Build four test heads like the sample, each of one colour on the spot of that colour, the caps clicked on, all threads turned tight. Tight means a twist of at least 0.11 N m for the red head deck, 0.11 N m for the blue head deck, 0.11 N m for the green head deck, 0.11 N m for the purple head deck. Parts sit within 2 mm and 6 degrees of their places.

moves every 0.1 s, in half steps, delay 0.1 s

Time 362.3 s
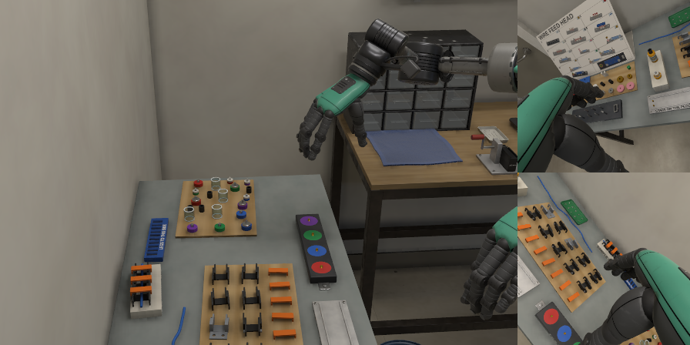C528 R534636526500600500411500454096t515488623i521606624m504606625r487607622l472604602e590621607 L576629411500600500589500546096t515512623i521394624m504394625r487393622l472396602e664633405

B537479499
B537479499
B533480499
B528483500
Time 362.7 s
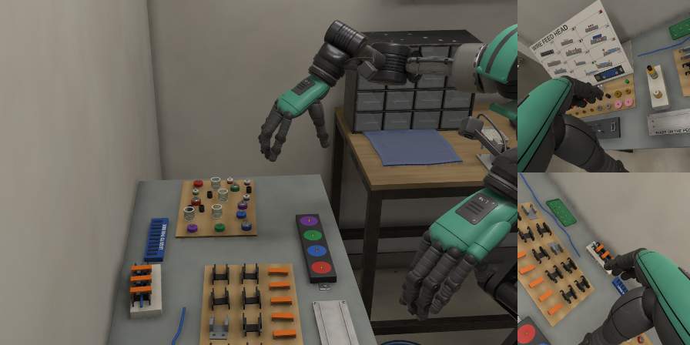C528 R516637527501600500411501455096t515488623i521606624m504606625r487607622l472604602e574621608 L558629412500600500589500546096t515512623i521394624m504394625r487393622l472396602e647633406

B521488500
B513493500
hold
hold
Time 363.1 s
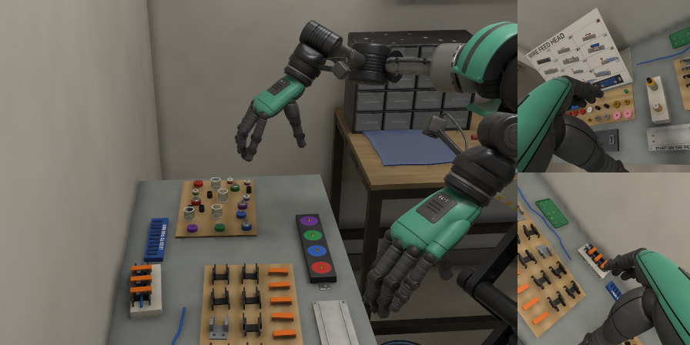C528 R506637527501600500411501455096t515488623i521606624m504606625r487607622l472604602e563621609 L548630412501600500589499546096t515512623i521394624m504394625r487393622l472396602e636633407

hold
hold
hold
hold
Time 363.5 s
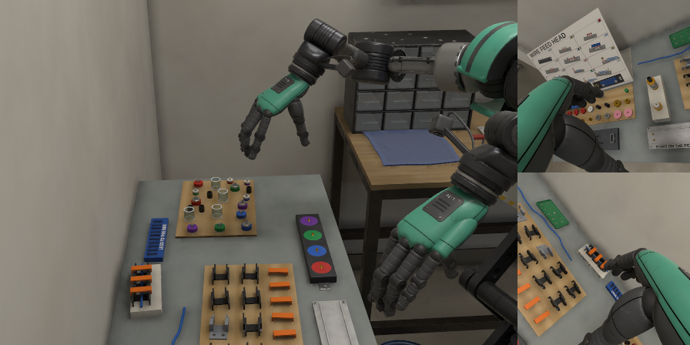C528 R508636527501600500411501455096t515488623i521606624m504606625r487607622l472604602e563621609 L550629412500600500589500546096t515512623i521394624m504394625r487393622l472396602e636633407

hold
hold
hold
hold
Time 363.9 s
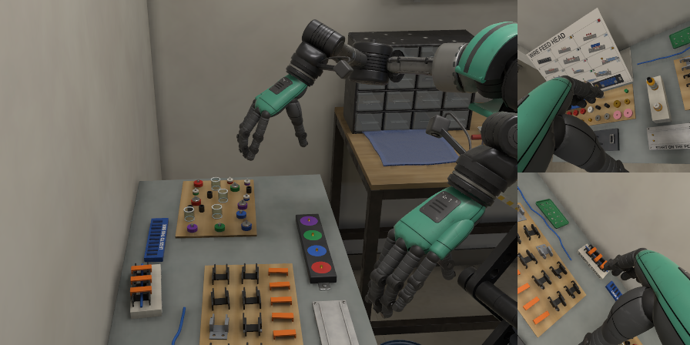C528 R507636527501600500411501455096t515488623i521606624m504606625r487607622l472604602e563621609 L549629412500600500589500546096t515512623i521394624m504394625r487393622l472396602e636633407

hold
Rr500499500
Ri501500500m501500500r500482501l500495503
Ri502500500r501452490l503467506
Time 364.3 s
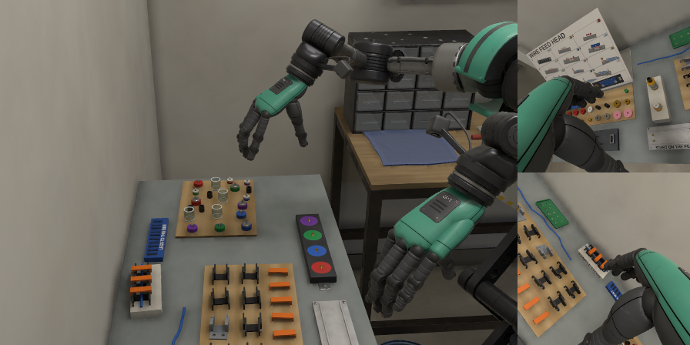C528 R507636527501600500411501455096t515488623i521606624m504606625r487605622l472604602e563621609 L549629412500600500589500546096t515512623i521394624m504394625r487393622l472396602e636633407

Ri502500500m502500500r502439461l507440489
Rr502458450l507444459
Rl502473455
Rr501498482l501496474
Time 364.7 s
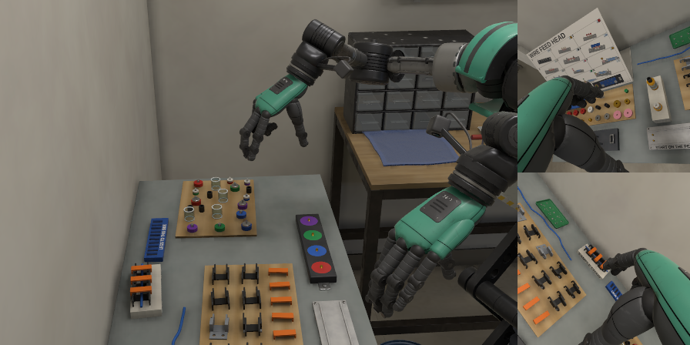C528 R507636527501600500411501455096t515488623i523605624m506606625r489540578l479538578e563621609 L549629412500600500589500546096t515512623i521394624m504394625r487393622l472396602e636633407

hold
R500500502t500502501i500495501m500498500r500500495l501501496
R497512510500502500500t500507501i500489501m500492500
R491526522500506500500t500511501i500486501m500488500
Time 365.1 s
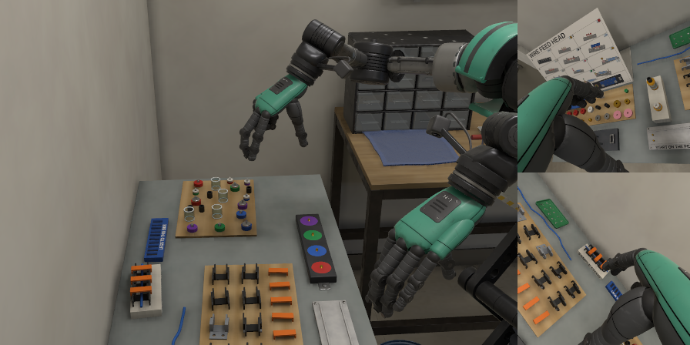C528 R507637528501600500411501455096t515489623i523602625m506605625r490540567l479539561e563621609 L549629412500600500589500546096t515512623i521394624m504394625r487393622l472396602e636633407

R486546539500510500500t500513501i501488500m500488500
R481562551500512500500t500512500i501489500m500488500
R477576563500516500500t500512500i500489500m500488500
R473584569500518500500t500512500i500489500m500488500
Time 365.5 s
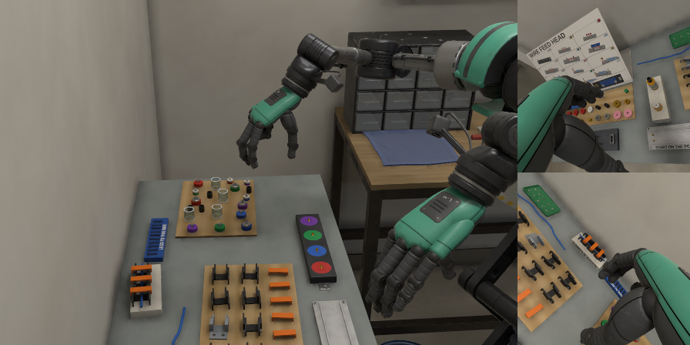C528 R504647536501600500408501461067t515505625i524585626m506589625r490540566l479539560e568620615 L549629412500600500589500546096t515512623i521394624m504394625r487393622l472396602e636633407

R474586571500518500500t500512500i500488500m500488500
R472586572500518502500t500510500i500489500m500488500
R472588572500518502500t500510500i500494500m500493500
R474590571500518502500t500504500i500497500m500495500
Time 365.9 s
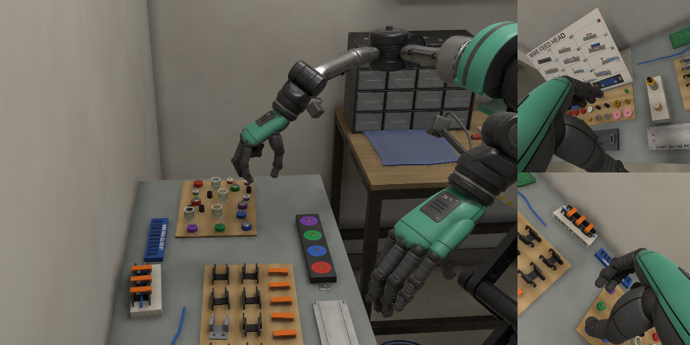C528 R499664550501600500404501473038t515519625i524570626m506573625r490540566l479539560e575616622 L549629412500600500589500546096t515512623i521394624m504394625r487393622l472396602e636633407

R474590571500518500500t500503500m500497500
R473588569500518500500t500502499i500498499l500500499
R477578559500516500500t500509498i499495499m500496499r500500498l500500498
R482568547500512502500t500501500i500499500m500499500r500500501l500499500
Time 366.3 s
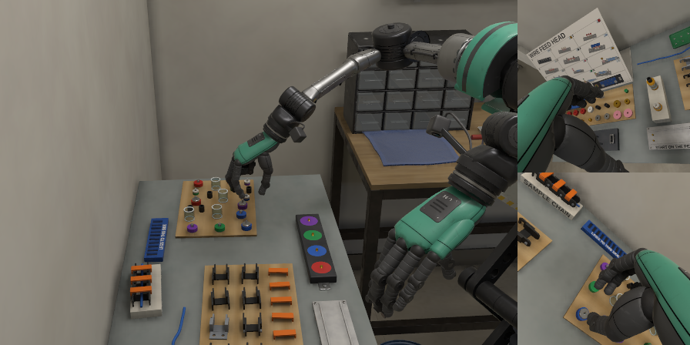C528 R493682564501600500401501485030t515524624i524568625m506569625r490540566l479539560e578615625 L549629412500600500589500546096t515512623i521394624m504394625r487393622l472396602e636633407

R488548531500510502500t500505499i500498500m500497499r500500499l500500499
R493534520t500497501i500503500m500501500r500500501l500500501
R496516508
R500506502500502500500
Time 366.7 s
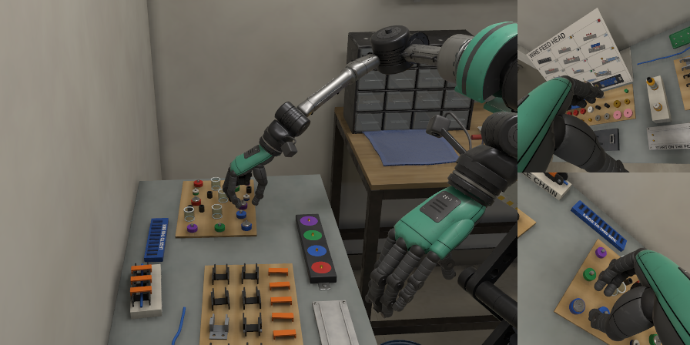C528 R491691570500600500400500491026t515527624i523567625m506568625r490540565l478539559e578617625 L549629412500600500589500546096t515512623i521394624m504394625r487393622l472396602e636633407

hold
hold
hold
hold
R500502496
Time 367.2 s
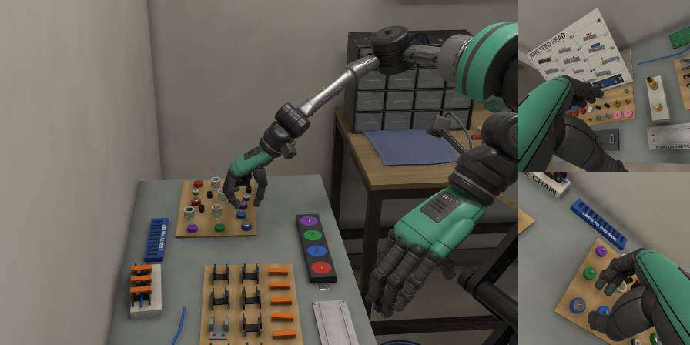C528 R491692570500600500400500492029t515525624i523569625m506569625r490540566l478539560e578617624 L549629412500600500589500546096t515512623i521394624m504394625r487393622l472396602e636633407

R500504492
R500510492
R498516496
R500526500
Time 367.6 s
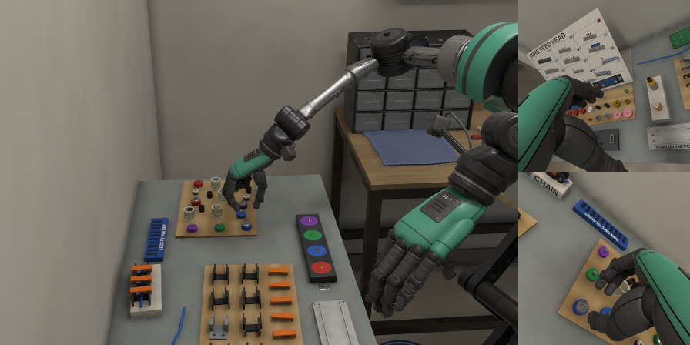C528 R491693569500600500400500492029t515525624i523569625m506569625r490540566l478539560e578619624 L549629412500600500589500546096t515512623i521394624m504394625r487393622l472396602e636633407

R500534500
R500536502
R500536500
R502532500
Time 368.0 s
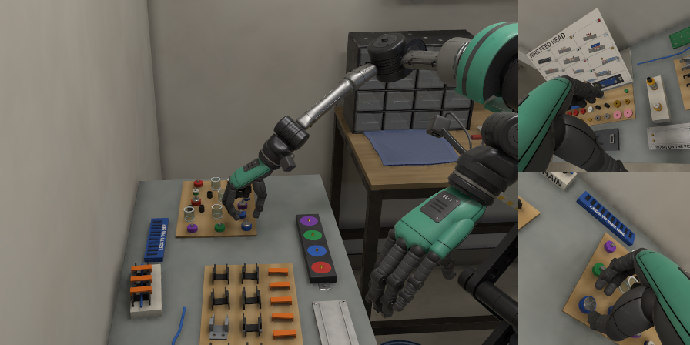C528 R491700569500600500400500492029t515525624i523569625m506569625r490540566l478539560e577622623 L549629412500600500589500546096t515512623i521394624m504394625r487393622l472396602e636633407

R502528500
R500518500
R500512498
R500506500
